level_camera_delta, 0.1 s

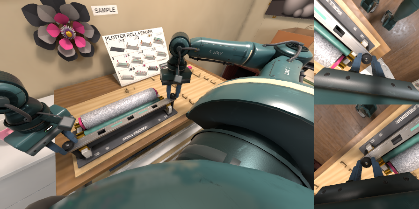R 70 327 387, 0 100 0, -99 0 -16, 28. L -272 330 154, 1 100 1, -38 1 -93, 28. Base. Head -45 45. Camera 1295, 0 71 71, 100 0 0

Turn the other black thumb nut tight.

R499500500500558500472 L498500500500558501472 B500500500 E501500
